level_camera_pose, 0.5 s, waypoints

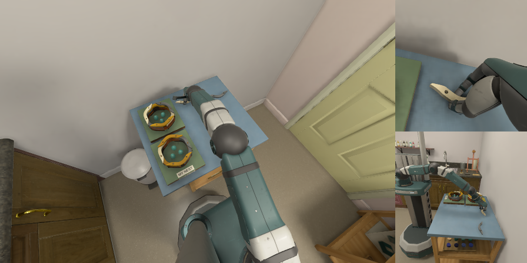R -78 725 577, -24 97 0, 0 0 100, 4, tips 16 32 124, 16 58 125, 6 44 73. Base. Head 62 63. Camera 740, 0 89 45, 100 0 0
R480681394476597500500500600004t500500500i500500500m500500500 B500500500 E500500

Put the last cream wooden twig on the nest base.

R480675394476597500500500600000t500503499i501496499m500500497
